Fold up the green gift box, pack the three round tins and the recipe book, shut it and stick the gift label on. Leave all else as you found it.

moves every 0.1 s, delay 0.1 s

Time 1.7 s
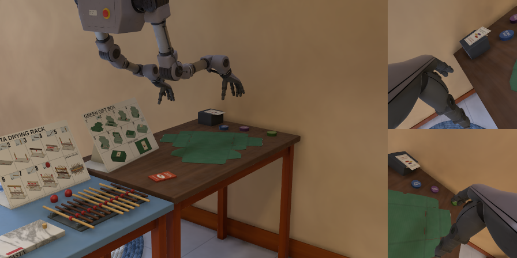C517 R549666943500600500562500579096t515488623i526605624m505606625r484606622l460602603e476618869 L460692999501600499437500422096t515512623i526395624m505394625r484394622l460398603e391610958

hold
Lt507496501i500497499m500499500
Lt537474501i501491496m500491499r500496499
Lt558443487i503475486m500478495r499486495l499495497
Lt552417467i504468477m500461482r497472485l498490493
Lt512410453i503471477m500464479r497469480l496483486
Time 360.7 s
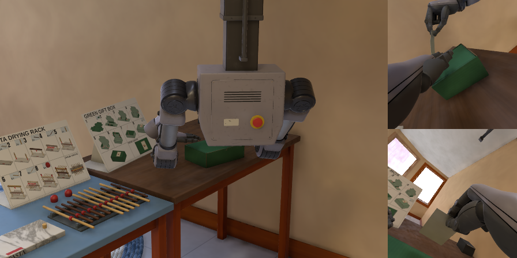C517 R533683887441555559464417542000t515540624i521551625m505550625r488543555l472540550e579680769 L491717860527594522429534439029t555396574i530357597m505347602r480356597l456378585e474686757

L499501500
hold
hold
hold
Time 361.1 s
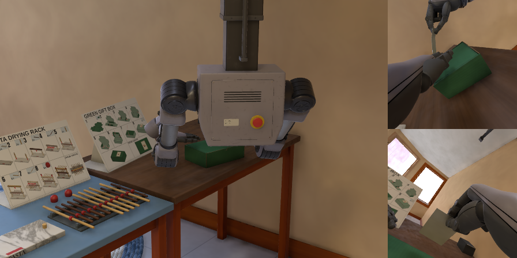C517 R533683887441555559464417542000t515540624i521551625m505550625r488543555l472540550e579680769 L491717861526594522429534438029t555396574i530357597m505347602r480356597l456378585e475686759

Rt503511497m500496498 L499500501
hold
L499500501
hold
hold
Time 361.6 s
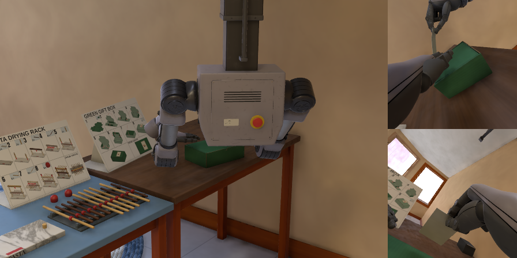C517 R533683887441555559464417542000t516540624i521551625m505551625r488543555l472540550e579680769 L490717861525594523429534438029t555396574i530357597m505347602r480356597l456378585e474685759

hold
R502505500
R503511501500501500500
R505516501
R505517501500501500500
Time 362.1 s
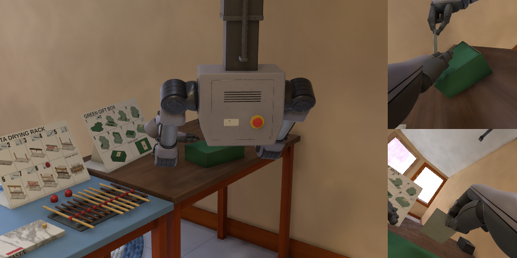C517 R534686887441555559465417543000t516540624i521551625m505551625r488543555l472540550e579681769 L490717861525594523429534438029t555396574i530357597m505347602r480356597l456378585e474685759

R504517500
R502517500
R501517499
R501516499
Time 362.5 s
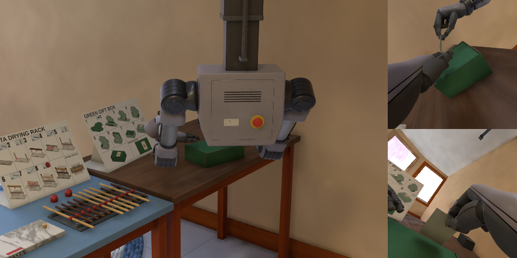C517 R535693887442555560465417543000t516540624i521551625m505551625r488543555l472540550e582681769 L490717861525594523429534438029t555396574i530357597m505347602r480356597l456378585e474685759

R504515496
R506513494
R506514492
R505514492
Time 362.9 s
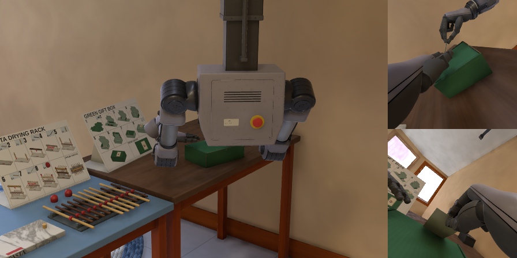C517 R537699885442555560465417543000t516540624i521551625m505551625r488543555l472540550e584682769 L490717861525594523429534438029t555396574i530357597m505347602r480356597l456378585e474685759

R505514493
R505515494
R504516495
R503514497t501510496i499492497
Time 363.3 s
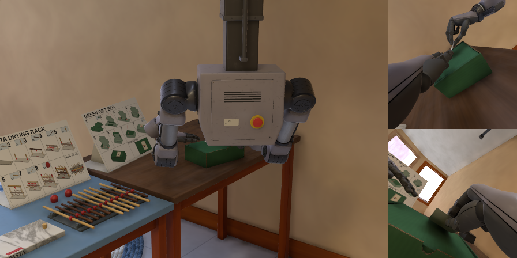C517 R539705883442555560465417543000t516540624i521551625m505551625r488543555l472540550e586684766 L490717861525594523429534438029t555396574i530357597m505347602r480356597l456378585e474685759

R502508498
hold
hold
L511501508
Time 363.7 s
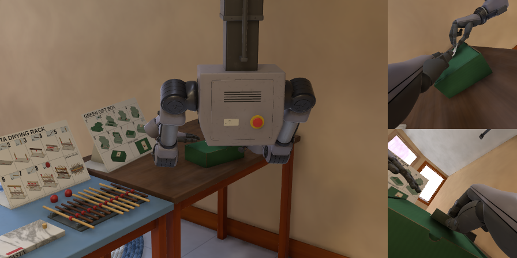C517 R539708882442555560465417543000t515540624i521551625m505550625r488543555l472540550e588685766 L490717861525594523429534438029t555396574i530357597m505347602r480356597l456378585e474685759

L521503518
R501500501 L531503526
L533503529
L533503528
